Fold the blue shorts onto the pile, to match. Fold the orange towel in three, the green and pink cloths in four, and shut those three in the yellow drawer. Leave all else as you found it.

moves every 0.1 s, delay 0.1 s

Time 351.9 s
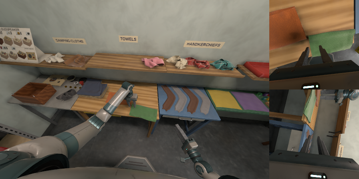C547 R585677321478517596496402517028e624622187 L497687371513599497596487477046e440635305

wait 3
L499499499
hold
L499501499
L499512498
L499524497500499500500
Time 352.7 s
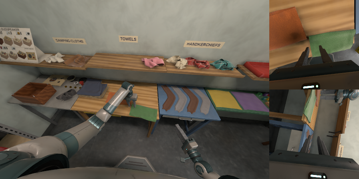C547 R585677321478517596496402517028e624622187 L496687372513599497596487477046e440635305

L499531497500499501500
L499530497
L499523498
L499517499
L499512499
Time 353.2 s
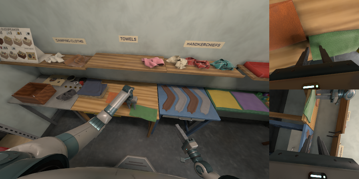C547 R585677321478517596496402517028e624622187 L496697371512599497597488478046e441637303

L499508499
hold
hold
hold
L500500499500500499497
L501500499500500498500
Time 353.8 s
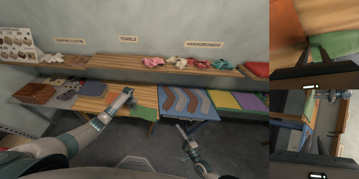C547 R585677321478517596496402517028e624622187 L496700371512599497597488477046e441637302

L501500499500500498493
L502500498500500498500
L502499498500500498497
L503499498499500498500
L502499499499500498496
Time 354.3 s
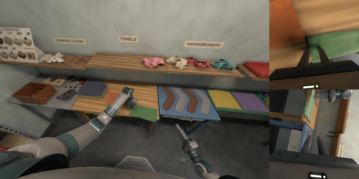C547 R585677321478517596496402517028e625622187 L497701371514599497596485477036e441638302

L502500499499500498500
L502500499500500497497
R498499500 L502500499500500497500
L501500498500500497497
L501499499499500497500
